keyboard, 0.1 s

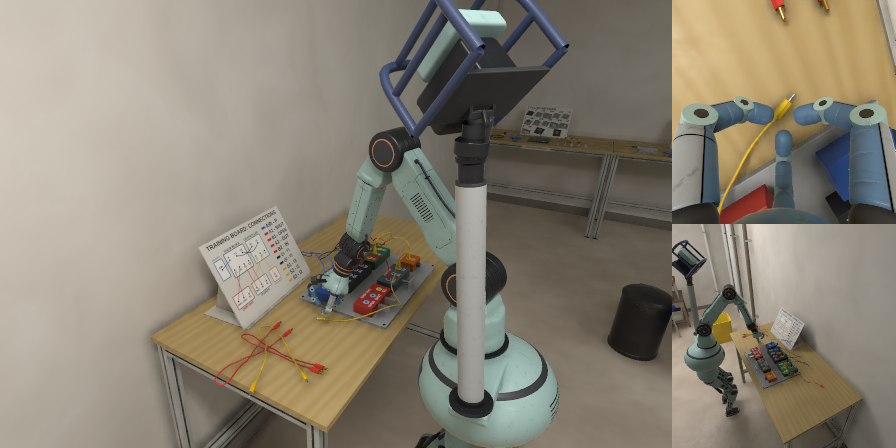R -47 791 1155, -40 91 0, -5 -2 100, 22, tips 0 -20 133, 16 10 133, -17 9 133. Base. Camera 1661, 0 39 92, 100 0 0

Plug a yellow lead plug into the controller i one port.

> d3 r1 s1 k3 e8 j1
